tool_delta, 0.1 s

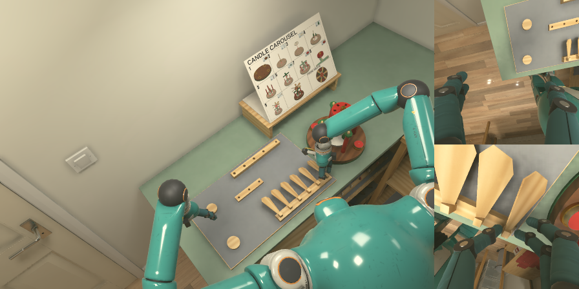R 264 1237 667, 13 98 -16, 40 10 91, 29, tips 0 -16 146, 12 41 146, -12 20 146. L -218 972 371, -1 100 0, 93 1 38, 126, tips 0 75 145, 12 -74 147, -12 -74 147. Base. Camera 1286, -12 82 56, 99 14 0

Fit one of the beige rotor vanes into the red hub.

R500500500500500500496t500503500i500500500m500497501 L500500500 B500500500
